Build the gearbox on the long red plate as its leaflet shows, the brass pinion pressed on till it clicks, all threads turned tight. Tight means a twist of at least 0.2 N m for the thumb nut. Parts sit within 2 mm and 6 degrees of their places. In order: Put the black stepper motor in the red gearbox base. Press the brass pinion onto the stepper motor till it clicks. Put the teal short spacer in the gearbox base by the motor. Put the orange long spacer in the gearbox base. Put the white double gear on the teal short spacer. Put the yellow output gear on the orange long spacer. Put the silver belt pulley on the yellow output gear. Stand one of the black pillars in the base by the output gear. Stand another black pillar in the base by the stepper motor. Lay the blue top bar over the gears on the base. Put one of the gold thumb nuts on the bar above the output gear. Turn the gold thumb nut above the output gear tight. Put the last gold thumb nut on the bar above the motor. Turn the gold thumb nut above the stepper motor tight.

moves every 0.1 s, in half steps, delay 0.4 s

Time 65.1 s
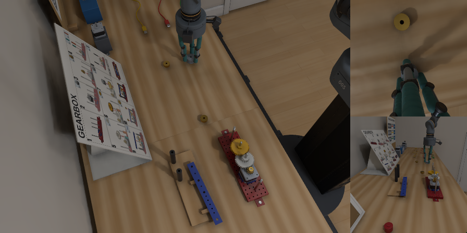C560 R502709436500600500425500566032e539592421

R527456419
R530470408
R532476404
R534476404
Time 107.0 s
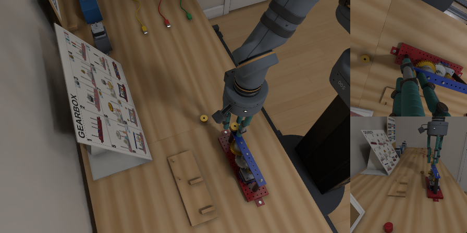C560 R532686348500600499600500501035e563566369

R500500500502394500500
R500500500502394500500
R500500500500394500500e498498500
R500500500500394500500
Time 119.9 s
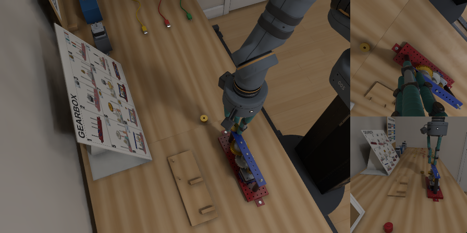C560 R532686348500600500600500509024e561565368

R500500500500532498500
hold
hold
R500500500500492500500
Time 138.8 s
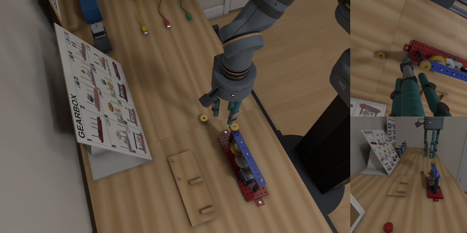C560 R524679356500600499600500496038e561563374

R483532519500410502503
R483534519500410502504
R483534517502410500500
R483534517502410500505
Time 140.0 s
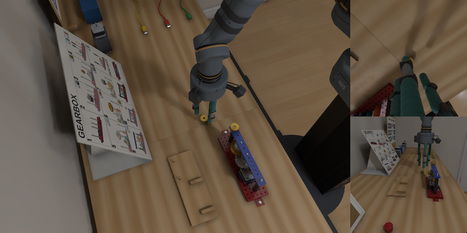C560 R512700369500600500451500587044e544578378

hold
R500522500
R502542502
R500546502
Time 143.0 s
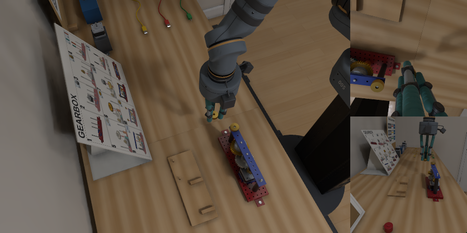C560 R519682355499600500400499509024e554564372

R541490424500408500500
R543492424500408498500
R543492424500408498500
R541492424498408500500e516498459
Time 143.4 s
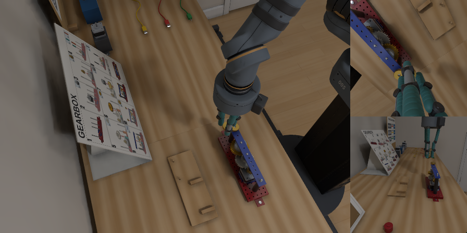C560 R526677342500600500414500449024e559560367

R541492424498408500500e516502459
R541492424500410500500e517500457
R536494434500420500500e513504459
R529496448498436500500
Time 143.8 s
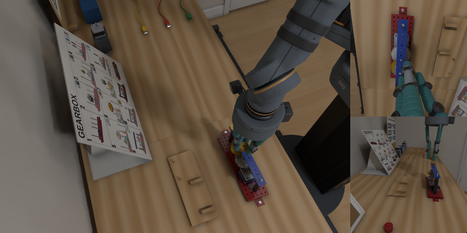C560 R536675326500600500468500405024e562558357

R516496471498462500500
hold
R500500500
hold
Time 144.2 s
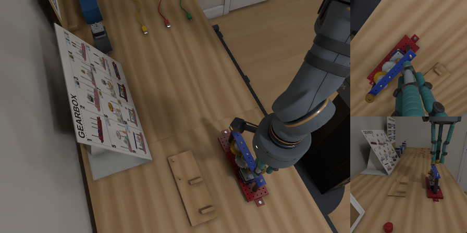C560 R545673309500600500536500407024e566559346

hold
hold
R502514502500490500500
R504530502500482498500
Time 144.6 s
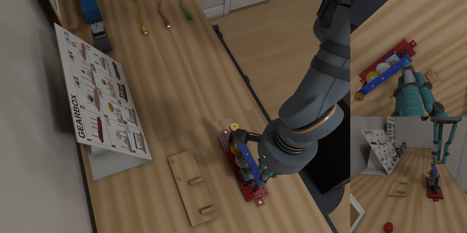C560 R545673308500600499541500409024e567559345

R502540500500488500500
R500540500500496500500
R500530500
R498520500
R500518500
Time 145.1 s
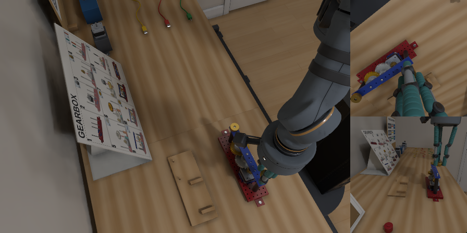C560 R546678309500600500548500412024e565561343

R500516500
R500510500
hold
hold
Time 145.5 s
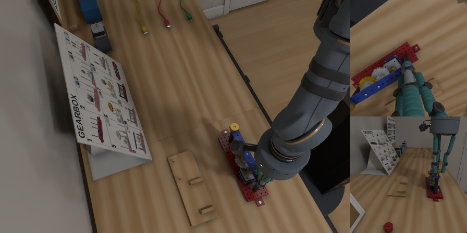C560 R546684309500600500549500413024e563564340

R500504500500546500500
R500504500500592500500
R500504500500608500500
R500504500500610500500e508510508
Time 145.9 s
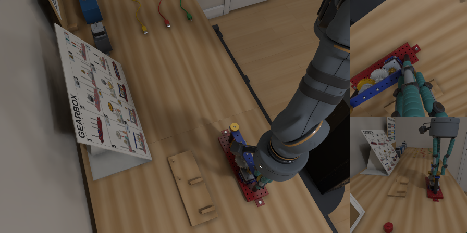C560 R546685309500600500549500413024e563565340

R500504500500612500500
R500504500500612500500
R500504500500610498500
R500504500500610498500
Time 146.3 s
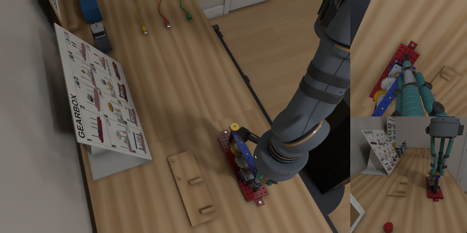C560 R546685309500600499486499401024e564566341

R500504500500610498500
R500504500500610498500e506512508
R500504500500612498500
R500502500500612500500
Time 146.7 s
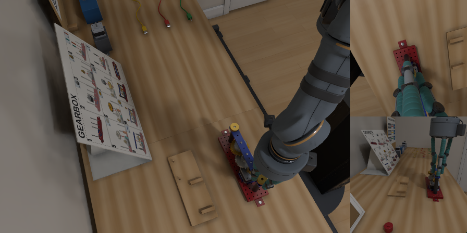C560 R546685309500600499417500444024e565567341

R500502500500610500500
R500502500498610500500
R500502500500612500500
R500502500500612498500e508514508
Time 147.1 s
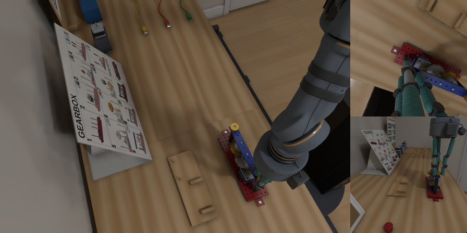C560 R546685309500600500401500513024e566568343

R500502500498610500500
R500502500498610500500
R500502500500610500500
R500502500500610498500
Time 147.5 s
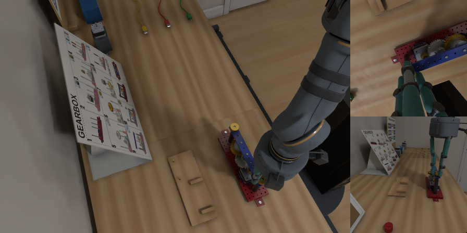C560 R546685309500600500444500583024e567569343

R500502500500608498500
R500502500500608500500
R500502500500610500500e510514507
R500502500500610500500e504508502
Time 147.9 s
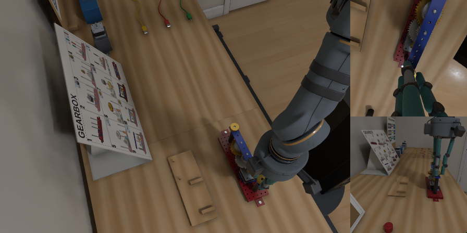C560 R546685309500600500534500594024e569572345

R500502500500610500500
R500502498500606498500
R500502500500584500500
R500502500500558500511
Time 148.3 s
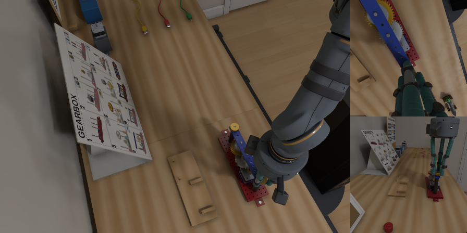C560 R546685309500600500588500548024e570573346

R500502500500532500500
hold
hold
R500500500500492500500
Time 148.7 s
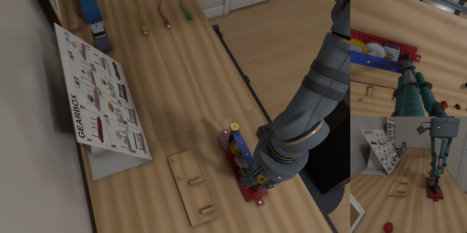C560 R546686309500600499597500474024e571574346

R500500500500454500500
R500500498500414500500
R498500498500398500500
R500500500500394500500
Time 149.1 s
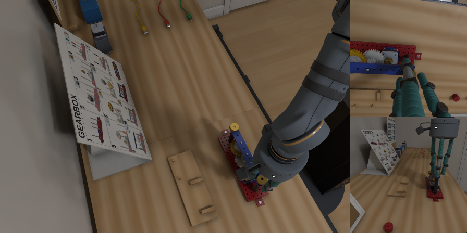C560 R546686309500600499592500462035e571574346

R500500500500394500500e496494498
R500500500500394500500
R500500502500394500500
R500500500500394500500
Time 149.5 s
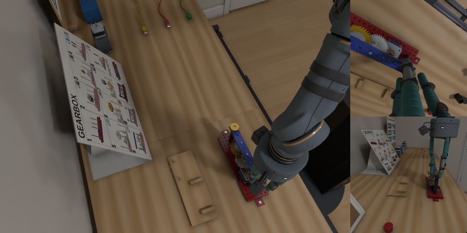C560 R546686308500600499599500513035e569573346

R500500500500394500500
R500498500500394500500
R500498500500396500500e498494500
R500500500500396500500
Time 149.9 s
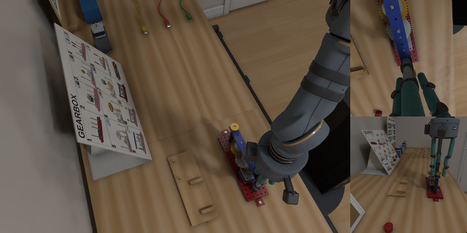C560 R546686309500600499550500587035e567571344

R500500500500394500500
R500500500500394500500
R500500500500394500500
R500500500500394500500
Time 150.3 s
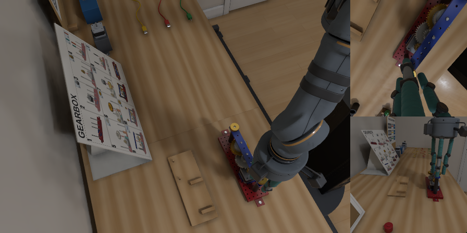C560 R546686308500600499482501598035e567569344

R500500500500394500500
R500500500500394502500e500500496
R500500500500394502500
R502500500500396500500
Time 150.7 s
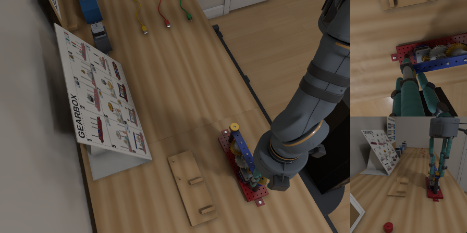C560 R546686308500600499411501546035e565567342

R500500500500396500500
R498500500500394500500
R500500500500394500500e498496500
R500500500500394502500
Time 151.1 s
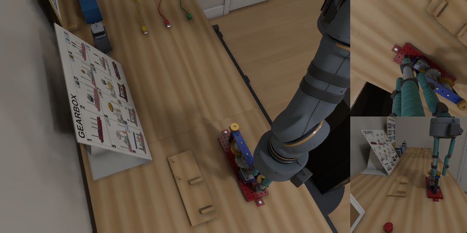C560 R546686309500600499405500467035e564566341

R500500500500394502500
R500498500500394500500
R500500500502394500500
R500500500500402502500
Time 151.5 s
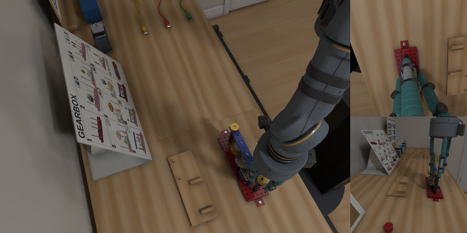C560 R546686308500600499449499414035e564566340

R500500500500440500500
R500500500500480500500
hold
R500500500
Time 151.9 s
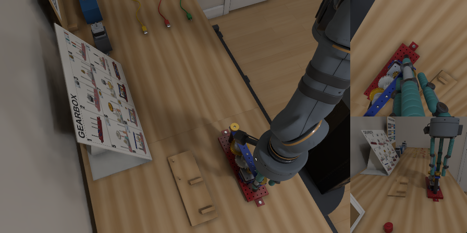C560 R546686308500600499536499407035e563564339

R500500500500500500465
hold
hold
hold
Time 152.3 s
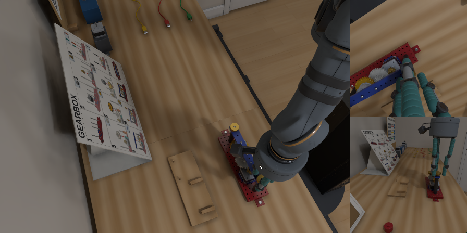C560 R546686308500600499552499415035e563564339

hold
hold
R500500498500508500500
R500500498500546500500
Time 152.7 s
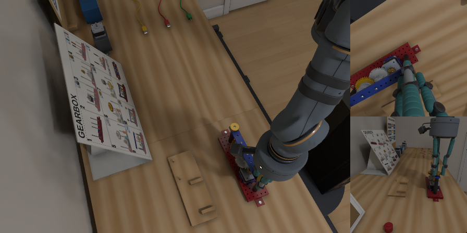C560 R546686309500600499552499415026e562564339

R500500498500588500500e508506508
R500500498500606500500
R500500500500608500500
R500500500500608498500
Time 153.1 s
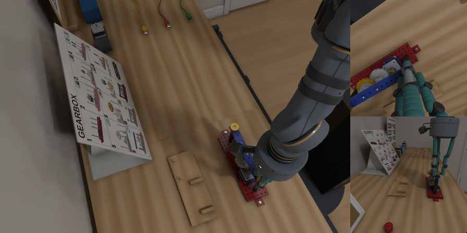C560 R546686309500600499546499411025e563564339

R500500500500610498500
R500500498500610500500e506506504
R500500498500610500500
R500500500500610498500
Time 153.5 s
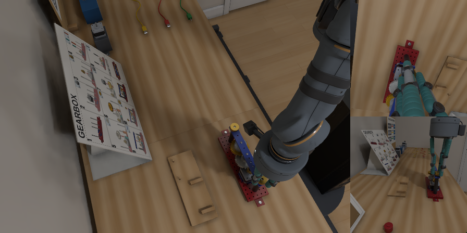C560 R546686309500600499459499409025e564565340

R500500500500610498500
R500500500500610500500e508508508
R500500500500608500500
R500500500498608500500
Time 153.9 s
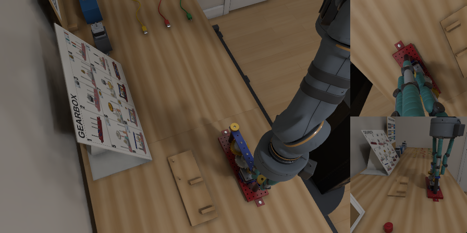C560 R546686309500600500409500459025e564566341

R500500500498610500500
R500500500500610500500
R500500498500610500500e510510509
R500500500498610500500
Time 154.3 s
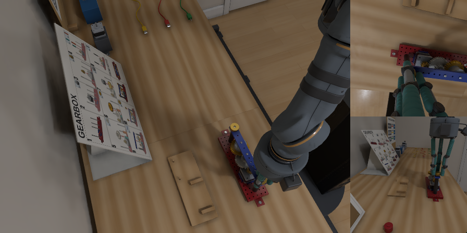C560 R546686309500600500408500540025e565568342

R500500500498608500500
R500500500500608500500
R500500498500610500500
R500502498500610500500
